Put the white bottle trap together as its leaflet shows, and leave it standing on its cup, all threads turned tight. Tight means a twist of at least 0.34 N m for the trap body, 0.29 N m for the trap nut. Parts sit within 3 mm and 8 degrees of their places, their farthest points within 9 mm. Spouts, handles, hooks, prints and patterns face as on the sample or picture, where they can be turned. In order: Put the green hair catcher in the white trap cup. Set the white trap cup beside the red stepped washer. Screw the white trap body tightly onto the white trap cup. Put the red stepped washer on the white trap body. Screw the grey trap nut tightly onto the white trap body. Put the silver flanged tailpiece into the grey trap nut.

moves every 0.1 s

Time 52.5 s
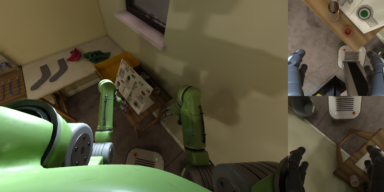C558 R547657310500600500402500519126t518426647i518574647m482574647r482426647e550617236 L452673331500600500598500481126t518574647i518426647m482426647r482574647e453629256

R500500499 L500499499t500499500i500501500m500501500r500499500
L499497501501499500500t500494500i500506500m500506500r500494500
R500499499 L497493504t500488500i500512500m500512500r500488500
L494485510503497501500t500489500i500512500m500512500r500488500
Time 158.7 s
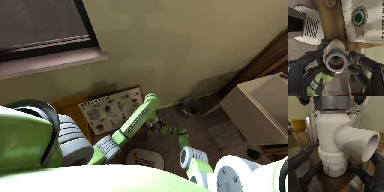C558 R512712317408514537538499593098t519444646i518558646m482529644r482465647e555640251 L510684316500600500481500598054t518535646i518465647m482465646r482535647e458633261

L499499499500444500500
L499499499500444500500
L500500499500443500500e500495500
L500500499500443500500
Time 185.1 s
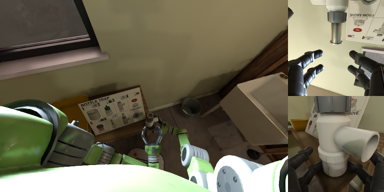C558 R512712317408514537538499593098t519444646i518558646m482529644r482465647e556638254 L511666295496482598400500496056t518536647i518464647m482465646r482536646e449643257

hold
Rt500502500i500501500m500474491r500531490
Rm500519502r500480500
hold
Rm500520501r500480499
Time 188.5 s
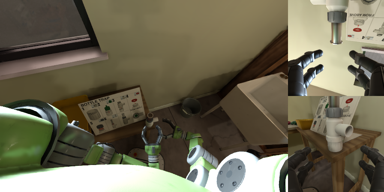C558 R535710308408514537538500593106t519439646i518561647m482561646r482439647e563638251 L511666295496482598400500496056t518536647i518464647m482465646r482536646e449643257

hold
hold
hold
hold
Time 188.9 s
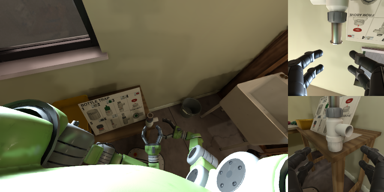C558 R535710308408514537538500593106t519439646i518561647m482561646r482439647e563638251 L511666295496482598400500496056t518536647i518464647m482465646r482536646e449643257

done
